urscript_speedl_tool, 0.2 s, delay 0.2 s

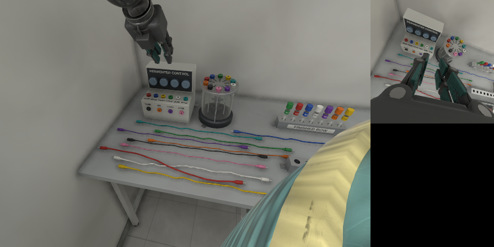R -68 192 539, 19 77 61, 98 -7 -21, 26. Base. Camera 602, -1 66 75, 100 1 0

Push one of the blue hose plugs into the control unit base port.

speedl(in_tool([0.000, 0.000, 0.000, 0.00, 0.00, 0.00]), a=5)
rq_move(196)
set_base([0.000, 0.000, 0.00])
